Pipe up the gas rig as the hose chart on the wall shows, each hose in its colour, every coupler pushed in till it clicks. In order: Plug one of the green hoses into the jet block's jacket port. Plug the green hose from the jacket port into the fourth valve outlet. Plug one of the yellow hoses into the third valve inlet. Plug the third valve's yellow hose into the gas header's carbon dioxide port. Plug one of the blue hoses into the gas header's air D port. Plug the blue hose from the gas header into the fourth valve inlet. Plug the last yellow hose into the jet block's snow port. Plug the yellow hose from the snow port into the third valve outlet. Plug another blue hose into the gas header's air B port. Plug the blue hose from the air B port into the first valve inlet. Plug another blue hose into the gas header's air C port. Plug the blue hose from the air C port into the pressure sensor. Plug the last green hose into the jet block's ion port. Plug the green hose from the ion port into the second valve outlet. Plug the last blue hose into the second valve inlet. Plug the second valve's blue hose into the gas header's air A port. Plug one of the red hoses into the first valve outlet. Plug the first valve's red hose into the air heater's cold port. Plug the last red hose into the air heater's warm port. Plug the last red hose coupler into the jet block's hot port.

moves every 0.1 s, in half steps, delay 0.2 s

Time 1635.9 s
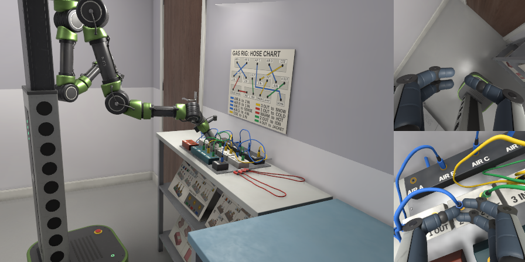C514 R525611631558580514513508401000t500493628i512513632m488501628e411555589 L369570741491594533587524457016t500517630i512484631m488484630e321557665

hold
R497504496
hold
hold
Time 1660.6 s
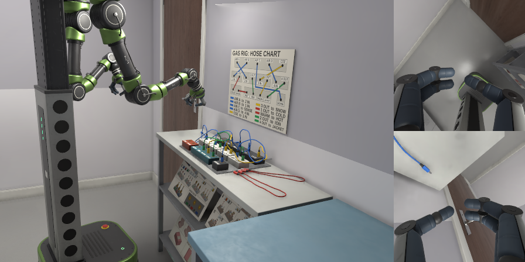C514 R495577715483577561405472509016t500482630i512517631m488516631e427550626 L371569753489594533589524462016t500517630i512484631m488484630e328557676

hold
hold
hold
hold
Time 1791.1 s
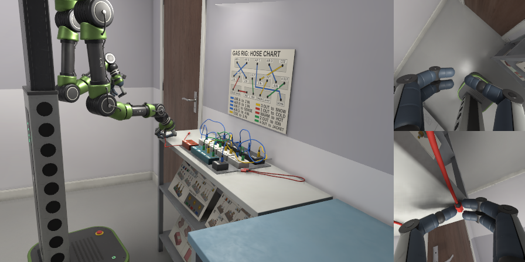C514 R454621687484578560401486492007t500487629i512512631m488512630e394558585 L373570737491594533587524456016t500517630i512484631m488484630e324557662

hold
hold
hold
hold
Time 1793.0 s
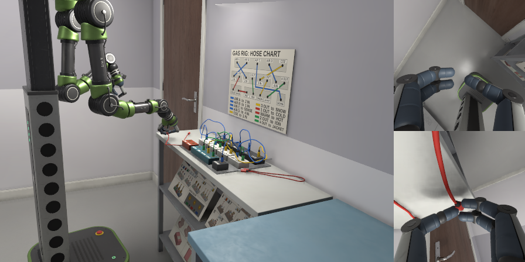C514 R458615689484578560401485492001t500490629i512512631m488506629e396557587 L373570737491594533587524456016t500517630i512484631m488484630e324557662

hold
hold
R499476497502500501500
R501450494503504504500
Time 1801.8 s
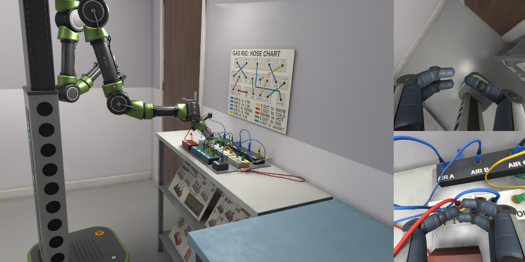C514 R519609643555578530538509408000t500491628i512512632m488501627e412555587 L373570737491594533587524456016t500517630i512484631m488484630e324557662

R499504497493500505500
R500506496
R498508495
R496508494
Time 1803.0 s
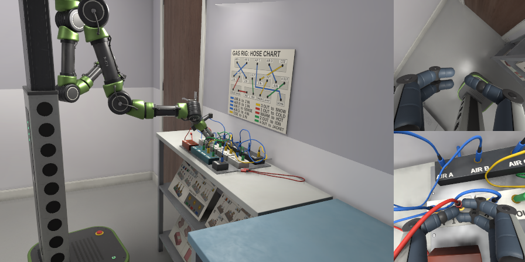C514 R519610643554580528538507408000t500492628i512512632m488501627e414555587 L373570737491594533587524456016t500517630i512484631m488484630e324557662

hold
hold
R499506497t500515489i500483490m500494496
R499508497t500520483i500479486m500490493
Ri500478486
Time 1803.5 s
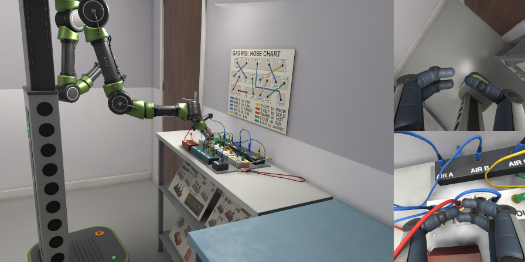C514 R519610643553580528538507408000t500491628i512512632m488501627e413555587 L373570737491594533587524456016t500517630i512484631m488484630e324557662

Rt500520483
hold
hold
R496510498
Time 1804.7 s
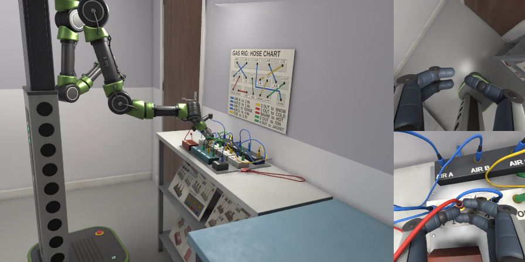C514 R519611643554579528538507408000t500493627i512513632m488498626e414555588 L373570737491594533587524456016t500517630i512484631m488484630e324557662

R491512495
R493512496
R496512498
R497512501
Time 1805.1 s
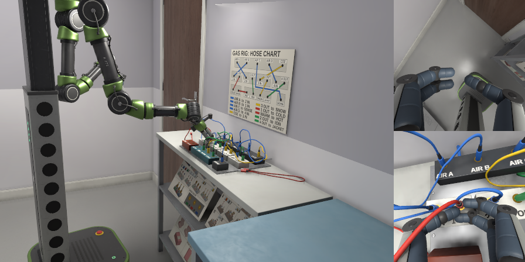C514 R519611643554579528538507408000t500493627i512513632m488498626e413555587 L373570737491594533587524456016t500517630i512484631m488484630e324557662

R496512503
R493512501
hold
R492510498
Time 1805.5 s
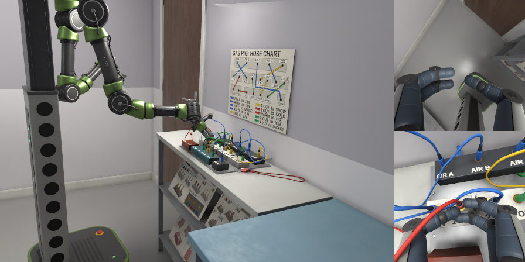C514 R519611644554579528538506408000t500493627i512513632m488498626e414555588 L373570737491594534587524456016t500517630i512484631m488484630e324557662

R493510496
hold
hold
R493510496
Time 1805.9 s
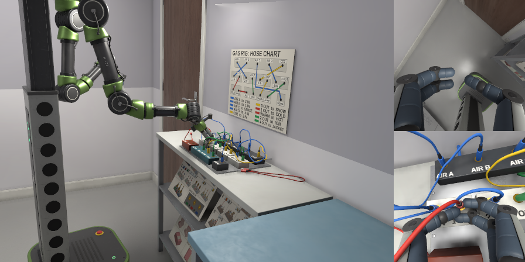C514 R519611644554579528538506408000t500493627i512513632m488498626e413555588 L373570737491594533587524456016t500517630i512484631m488484630e324557662

R492510494
R496512495
R499510497
R500510500
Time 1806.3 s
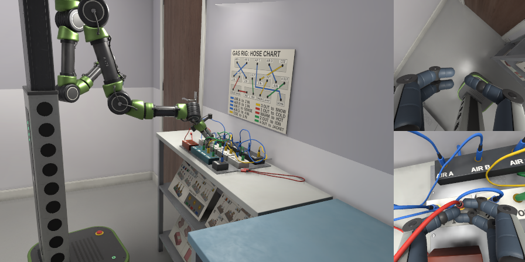C514 R518611643554579528538507408000t500493627i512513632m488498626e413555587 L373570737491594533587524456016t500517630i512484631m488484630e324557662

R498510504
R495510502
R491510500
R492510498
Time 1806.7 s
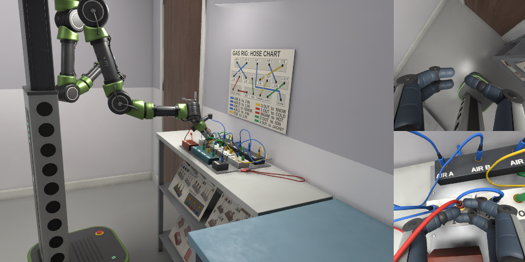C514 R519611644554579528538506408000t500493627i512514632m488498626e414555588 L373570737491594533587524456016t500517630i512484631m488484630e324557662

R493510496
hold
hold
R497506496t500516487i500478487m500495496
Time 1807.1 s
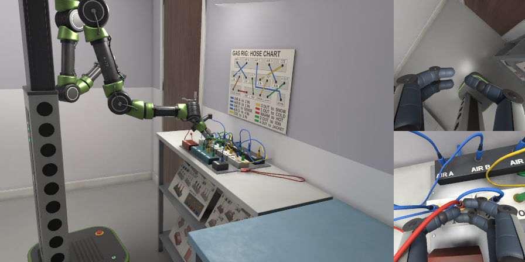C514 R518611644554579528538506408000t500493627i512514632m488498626e413555587 L373570737491594533587524456016t500517630i512484631m488484630e324557662

R500502496t500507495i500487493m500504501
R500500496t500495501i500498497m500514504
R500498496t500491503i500502498m500517505
Rt500490503i500504499
R497496496t500491503i500504500
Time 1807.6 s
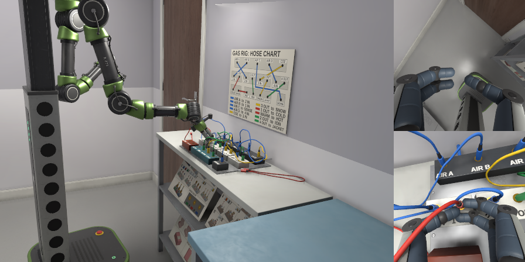C514 R519611643553580528538507408001t500491627i512512631m488505628e414555587 L373570737491594533587524456016t500517630i512484631m488484630e324557662

R493496492503500499500t500494502i500502500m500504501
R488494487504500497500t500496501
R486490484507500495500m500501500
R486484484508500493500t500501500
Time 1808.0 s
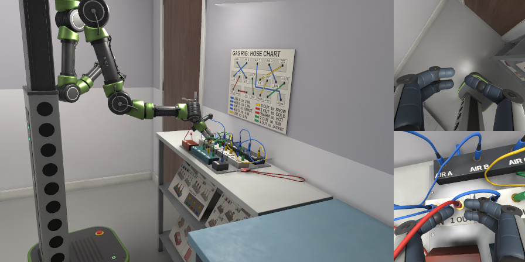C514 R518611643553580528538507408016t500482630i512516631m488515631e413555587 L373570737491594533587524456016t500517630i512484631m488484630e324557662

R488478487510500494500t500503499
R491476491508500493500
R496480495508500493500
R496486498
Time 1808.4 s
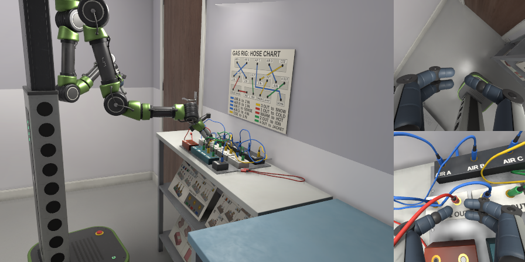C514 R516608640556577532539510408017t500482630i512516630m488516631e409556585 L373570737491594534587524456016t500517630i512484631m488484630e324557662

R500490500505500496500t500501500
hold
hold
hold
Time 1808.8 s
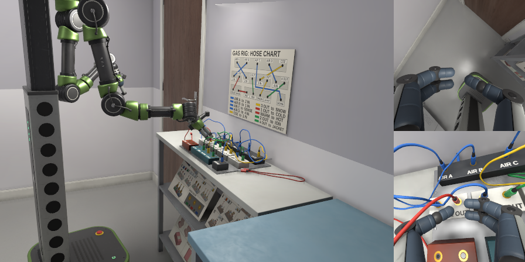C514 R516606640558574534539512409016t500483629i512516630m488516631e407556585 L373570737491594533587524456016t500517630i512484631m488484630e324557662

R509504513t500501500m500499500
R521508524501500498500i500499500
R521506524
R512504515
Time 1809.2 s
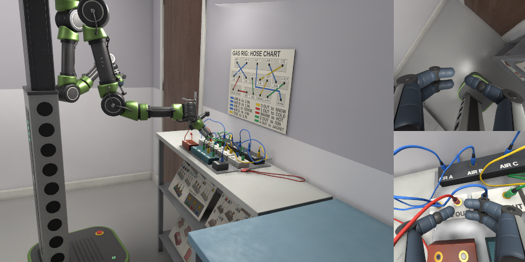C514 R516606640558574534539512409015t500484629i512516630m488516631e407556585 L373570737491594534587524456016t500517630i512484631m488484630e324557662

Rt500499500
R499498502
hold
hold
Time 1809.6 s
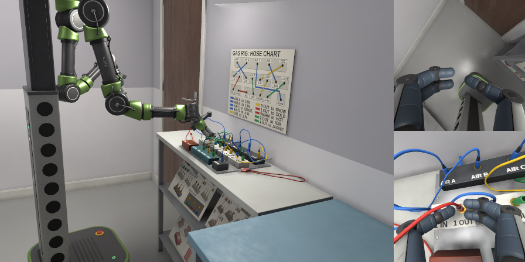C514 R519607644559573535539512409013t500485629i512515630m488515631e411556586 L373570737491594533587524456016t500517630i512484631m488484630e324557662

hold
hold
hold
Rt500499501
R497498501
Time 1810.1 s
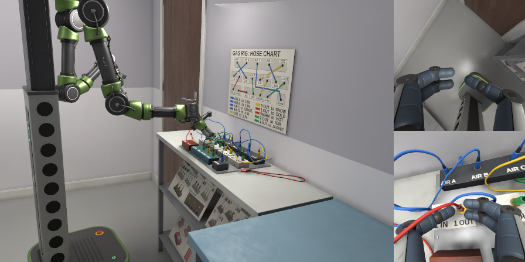C514 R519607644559573535539512409014t500484629i512515630m488515631e411555586 L373570737491594533587524456016t500517630i512484631m488484630e324557662

hold
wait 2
Rt500505500i500495500m500495500
hold
Rt500505500i500495500m500495500
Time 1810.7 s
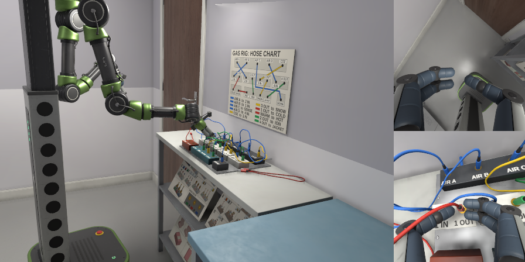C514 R519607644559573535539512409014t500484630i512515630m488515631e411556586 L373570737491594534587524456016t500517630i512484631m488484630e324557662

Rt500505500i500495500m500495500
Rt500505500i500495500m500495500
Rt500505500i500495500m500495500
Rt500500499i500500499m500495500
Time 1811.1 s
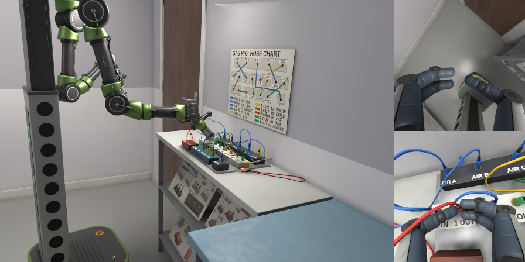C514 R519607644559573535539512409002t500490630i512509631m488509631e411556586 L373570737491594533587524456016t500517630i512484631m488484630e324557662

Rt500499499i500500499m500495500
Rm500495500
Rt500508496i500494497m500496497
R500500500t500514491i500489494m500493494
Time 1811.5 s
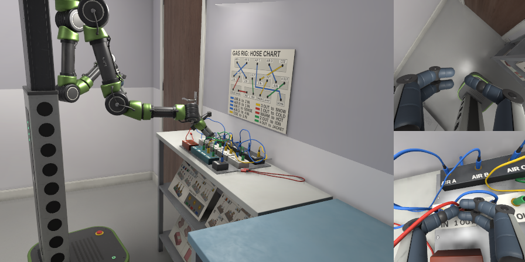C514 R519607644559573535539512409000t500491629i512509631m488503631e411556586 L373570737491594533587524456016t500517630i512484631m488484630e324557662

R498504499t500514491i500489494
R499508497t500510494i500491496m500496497
R500512496t500512492i500489494m500496497
R500514496t500513491i500488493m500494496
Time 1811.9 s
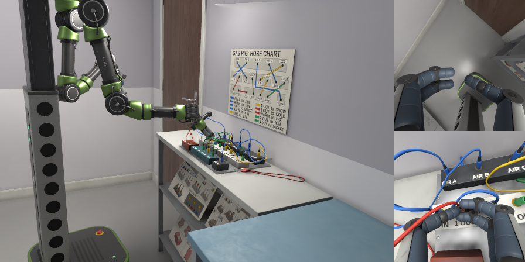C514 R519607644559573535539512409000t500493628i512509631m488500628e411555586 L373570737491594533587524456016t500517630i512484631m488484630e324557662

Rt500515489i500486492m500493495
Rt500516488i500485491m500492494
Rt500518486i500484490m500491493
hold
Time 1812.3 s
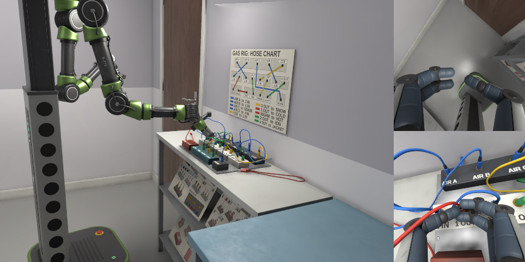C514 R519607644559572535539512409000t500493628i512509630m488499628e411555586 L373570737491594533587524456016t500517630i512484631m488484630e324557662

hold
R502516492
R503520490t500517487
R499520488
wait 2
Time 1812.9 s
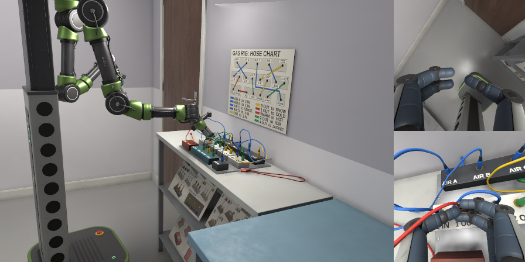C514 R520608645559572535539513409000t500494627i512509630m488498627e412555587 L373570737491594533587524456016t500517630i512484631m488484630e324557662

hold
hold
hold
R502518492
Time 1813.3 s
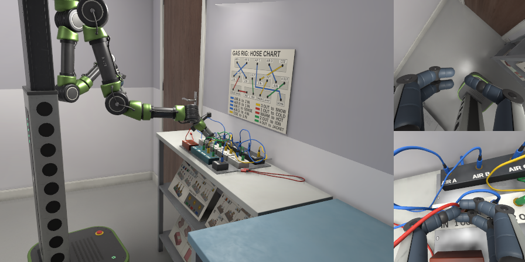C514 R519608644559572535539513409000t500494627i512508629m488498627e411555586 L373570737491594533587524456016t500517630i512484631m488484630e324557662

R501520494
R499516493
R497512492
R499512488
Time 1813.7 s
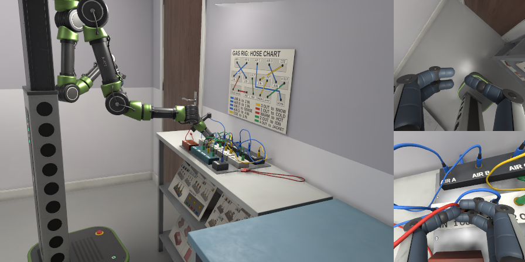C514 R519609644559573535539513409000t500494627i512508630m488498627e412555586 L373570737491594533587524456016t500517630i512484631m488484630e324557662

R503512490
R504512493
R505512496
R502512496
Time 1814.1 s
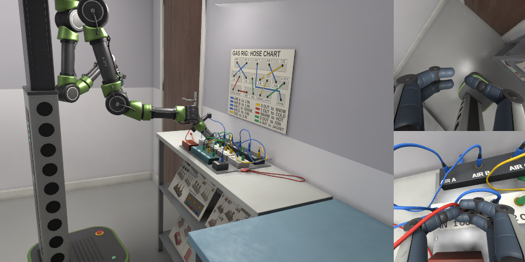C514 R519609644559573535539513409000t500494627i512508630m488498627e412555586 L373570737491594533587524456016t500517630i512484631m488484630e324557662

R499512497
R498512495
R497512492
hold
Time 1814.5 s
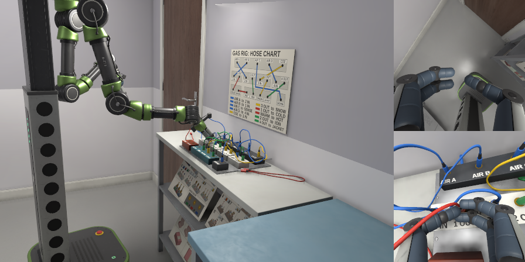C514 R520609644559573535539513409000t500494627i512509630m488498627e412555586 L373570737491594533587524456016t500517630i512484631m488484630e324557662

hold
hold
hold
R499506497t500515489i500486493m500495496
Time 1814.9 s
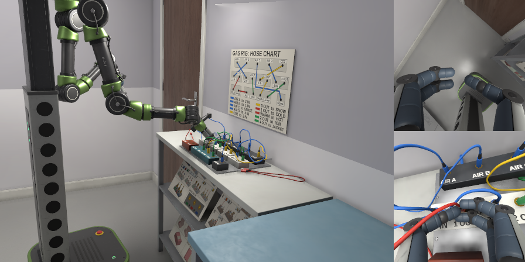C514 R519609644559573535539513409000t500494627i512509630m488498627e412555586 L373570737491594533587524456016t500517630i512484631m488484630e324557662

R500498500t500506496i500494497m500504500
R499498502t500494501i500504500m500514503
R498496499t500489502i500507501m500517503
R494494495t500488502i500508501
R489490486t500490502m500509502
R483482476t500493501i500502500m500504501
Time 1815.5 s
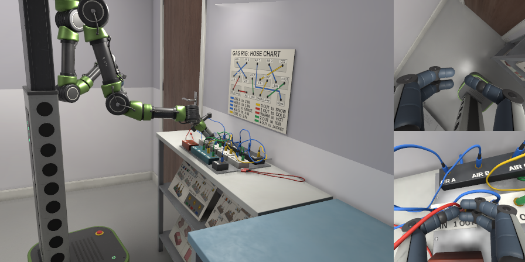C514 R520609644559573535539512409003t500490628i512511630m488508629e411555586 L374570737491594534586524456016t500517630i512484631m488484630e324557662

R481474468
R476464459t500498501
R474458451t500502500
R471448447t500504500
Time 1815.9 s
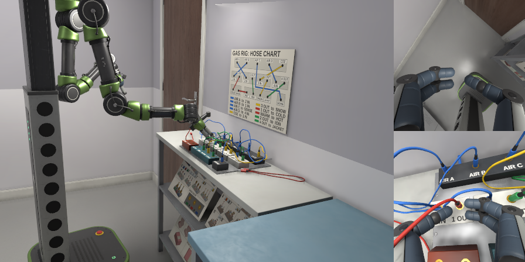C514 R518606641559573535539512409020t500479630i512517631m488516630e409556585 L373570737491594533587524456016t500517630i512484631m488484630e324557662

R471440447
R473432461
R472424479499500497500
R457414492495496493500
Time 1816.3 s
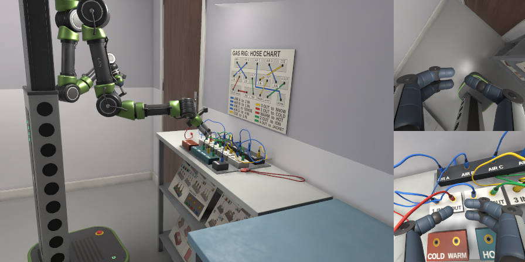C514 R513599633559573535539512409017t500482630i512516630m488516631e402557583 L373570737491594533587524456016t500517630i512484631m488484630e324557662

R436408499491492487500
R417412505484486478500
R410424514480482469500
R418442528475474460500
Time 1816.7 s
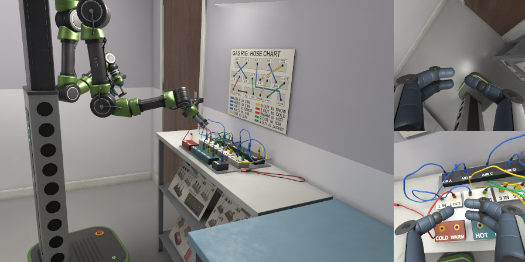C514 R507585630561572534541509409016t500483630i512516630m488516631e396558582 L373570737491594534587524456016t500517630i512484631m488484630e324557662

R435458539471470456500
R452472545468466452500
R462482548466464451500
R468488549468464452500
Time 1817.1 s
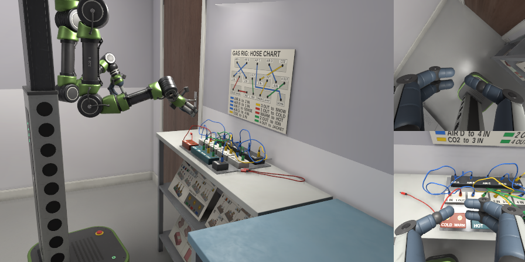C514 R494575634570563533552488415016t500483630i512516630m488516631e383557579 L373570737491594534587524456016t500517630i512484631m488484630e324557662

R473492549468462452500
R476492551470462453500
R479494550469460455500
R482496549469458455500
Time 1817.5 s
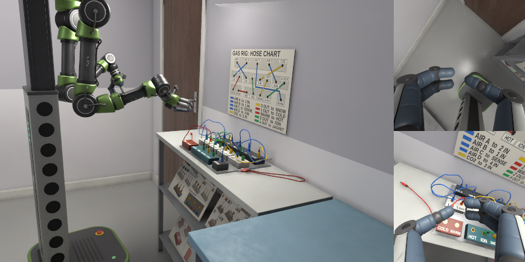C514 R489572643579548539560454434016t500483630i512516630m488516631e379557575 L373570737491594533587524456016t500517630i512484631m488484630e324557662

R484498550468458457500
R486500549468458457500
R488500550470458458500
R488502550470456458500
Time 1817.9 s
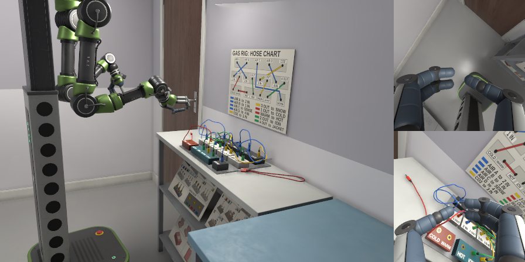C514 R486571651579537549558432456016t500483630i512516630m488516631e379557574 L373570737491594533587524456016t500517630i512484631m488484630e324557662

R491504549470454458500
R491506549469454460500
R493506548469454460500
R495510549470454462500
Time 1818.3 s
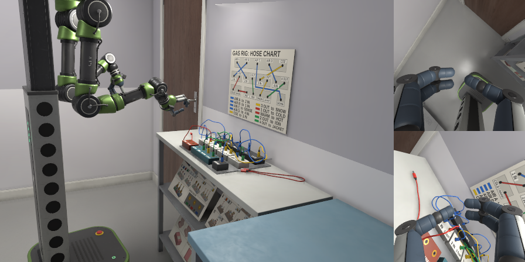C514 R484571660573528562547414483016t500483630i512516630m488516631e382557574 L373570737491594533587524456016t500517630i512484631m488484630e324557662

R498510548470454462500
R500514549470452462500
R501516550470452462500
R501520550470452462500
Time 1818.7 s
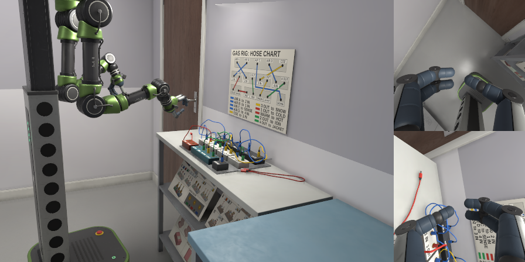C514 R483573668561524575528404508016t500483630i512516630m488516631e386557577 L373570737491594533587524456016t500517630i512484631m488484630e324557662

R503522551470452462500
R506524550469452464500
R508526551469452464500
R511530553469450464500
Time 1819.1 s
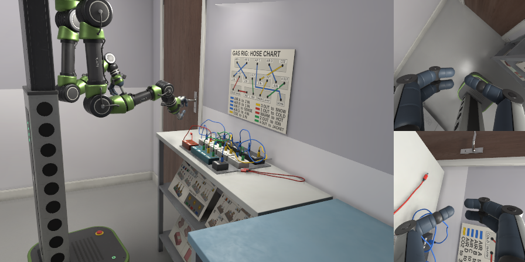C514 R484576677544527586501404529016t500483630i512516630m488516631e392558582 L373570737491594533587524456016t500517630i512484631m488484630e324557662

R513534554469450464500
R515540555468450466500
R517544556468450466500
R518546556468450466500
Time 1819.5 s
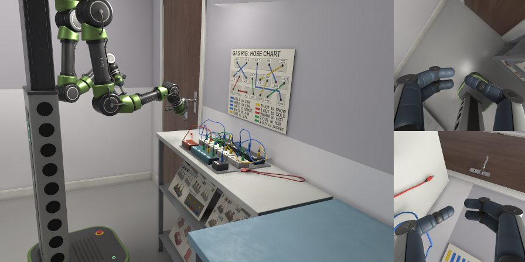C514 R485582687523536590468415542016t500483630i512516630m488516631e402557590 L373570737491594533587524456016t500517630i512484631m488484630e324557662

R518548556468450466500
R518550556468452466500
R518554556468452466500
R519558555468450466500
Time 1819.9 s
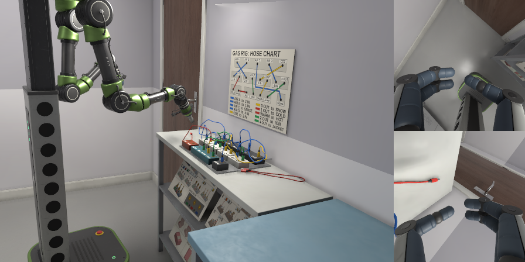C514 R488589696507548588444429543016t500483630i512516630m488516631e409555597 L373570737491594533587524456016t500517630i512484631m488484630e324557662

R518562552468450466500
R516568548468450466500
R513574545467452468500
R510572534472458472500
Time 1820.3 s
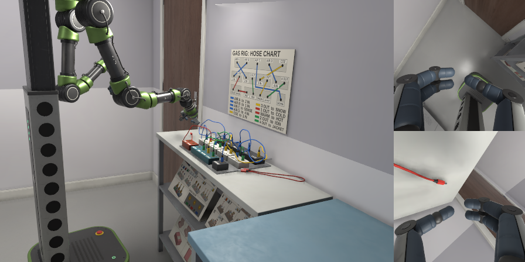C514 R491599705494563578421450535016t500483630i512516630m488516631e418550607 L373570737491594533587524456016t500517630i512484631m488484630e324557662

R506562523478468477500
R502542510487480486500
hold
R498506499
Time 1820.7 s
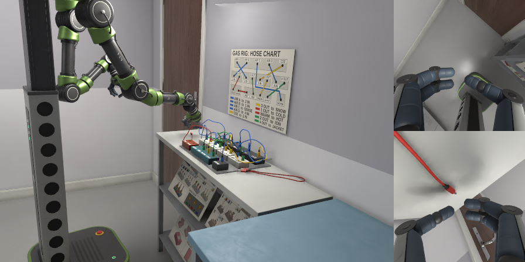C514 R493612711488576564407468520016t500483630i512516630m488516631e426543617 L373570737491594533587524456016t500517630i512484631m488484630e324557662

hold
hold
hold
R501508498
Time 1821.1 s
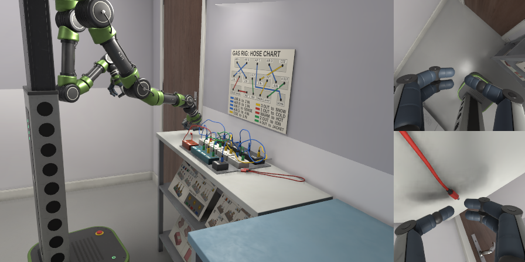C514 R493614712487578561406471516016t500483630i512516630m488516631e427542619 L373570737491594533587524456016t500517630i512484631m488484630e324557662

R501518498
R499524497
R499526497
R499522497
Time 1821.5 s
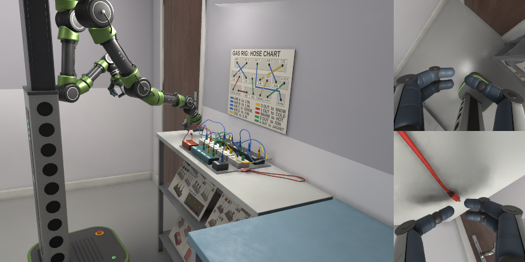C514 R493616712487578561406471517016t500483630i512516630m488516631e427542620 L373570737491594533587524456016t500517630i512484631m488484630e324557662

R499518497
R499510497
hold
hold
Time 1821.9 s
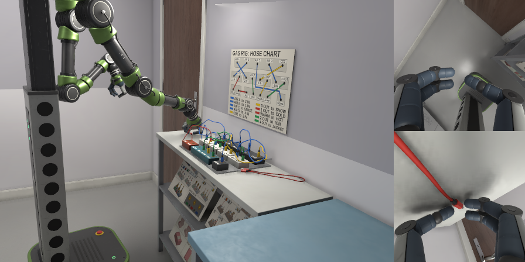C514 R493620712487578561406471517016t500483630i512516630m488516631e429540621 L373570737491594533587524456016t500517630i512484631m488484630e324557662

hold
R501502498501500503500t500505500i500495500m500495500
R501504498500500504500
R501506498499500506500t500505500i500495500m500495500
R501506498498500508500t500505500i500495500m500495500
Rt500499500i500499500m500495500
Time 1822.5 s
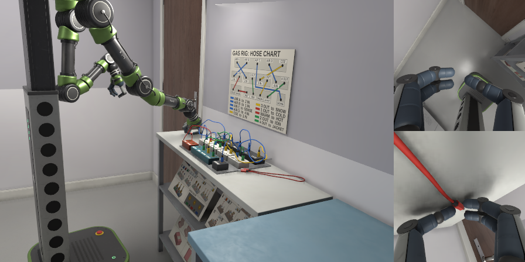C514 R493621712486578561406470517010t500486629i512513631m488514631e429540622 L373570737491594533587524456016t500517630i512484631m488484630e324557662

R499506497t500499500m500495500
Rm500495500
Rt500501500m500500499
Rt500502500i500498499
